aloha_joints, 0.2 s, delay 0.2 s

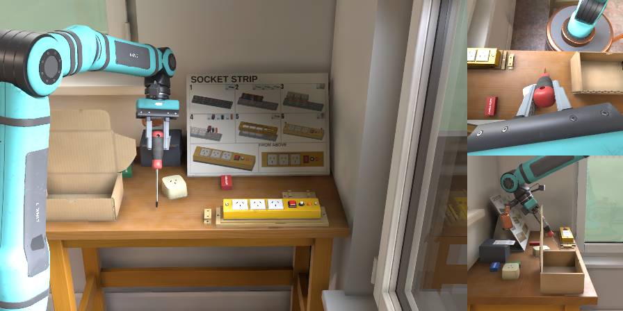R joints -18 10 103 -13 99 -35, 607 132 157, -43 -37 -82, -79 60 14, 31. Base. Camera -409 -989 918, 68 57 -47, 64 -77 0
[-0.322, 0.179, 1.793, -0.221, 1.727, -0.613, 0.28, 0.000, 0.000, 0.000]

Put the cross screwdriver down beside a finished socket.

[-0.339, 0.202, 1.802, -0.172, 1.706, -0.515, 0.20, 0.000, 0.000, 0.000]
